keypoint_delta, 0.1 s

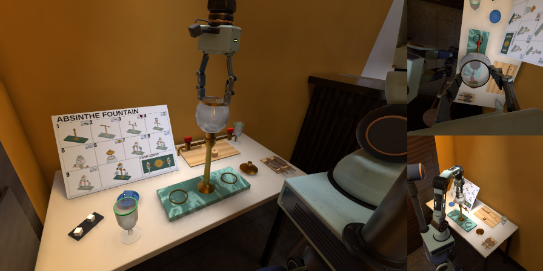R 40 147 547, 0 100 0, -82 0 57, 79. Base. Camera 535, 3 46 89, 100 -6 0

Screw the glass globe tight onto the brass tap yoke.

R500500500469500480531500520
